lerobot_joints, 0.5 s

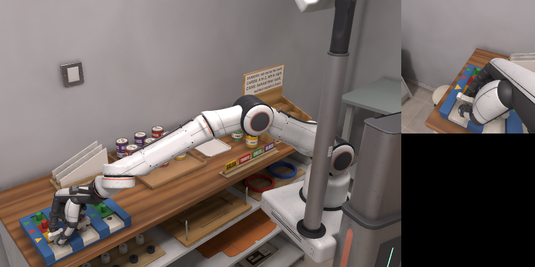R joints -85 53 59 -58 40 96, 208 884 60, -12 47 -88, 94 35 6, 9, tips 21 42 176, 22 83 178, 9 62 95, -14 59 84, -31 58 76. Torso joints 479. Base. Camera -771 868 820, 82 -38 -44, -42 -91 0
{"j1.pos": -85.1, "j2.pos": 52.8, "j3.pos": 59.4, "j4.pos": -58.3, "j5.pos": 39.9, "j6.pos": 96.2, "grip.pos": 6, "thumb_x.pos": 20.9, "thumb_y.pos": 42.5, "thumb_z.pos": 176.5, "index_x.pos": 22.4, "index_y.pos": 82.7, "index_z.pos": 178.3, "middle_x.pos": 9.1, "middle_y.pos": 62.5, "middle_z.pos": 94.9, "ring_x.pos": -14.4, "ring_y.pos": 59.5, "ring_z.pos": 83.7, "little_x.pos": -30.7, "little_y.pos": 57.7, "little_z.pos": 75.8, "t1.pos": 478.9, "forward.pos": 0.0, "left.pos": 0.0, "turn_left.pos": 0.0}

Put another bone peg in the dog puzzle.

{"j1.pos": -85.1, "j2.pos": 52.7, "j3.pos": 59.7, "j4.pos": -58.4, "j5.pos": 39.8, "j6.pos": 96.4, "grip.pos": 6, "thumb_x.pos": 20.9, "thumb_y.pos": 45.4, "thumb_z.pos": 176.5, "index_x.pos": 21.3, "index_y.pos": 87.3, "index_z.pos": 179.2, "middle_x.pos": 9.0, "middle_y.pos": 62.3, "middle_z.pos": 94.7, "ring_x.pos": -14.5, "ring_y.pos": 59.5, "ring_z.pos": 83.6, "little_x.pos": -30.2, "little_y.pos": 58.3, "little_z.pos": 75.2, "t1.pos": 478.9, "forward.pos": 0.0, "left.pos": -0.1, "turn_left.pos": 0.0}
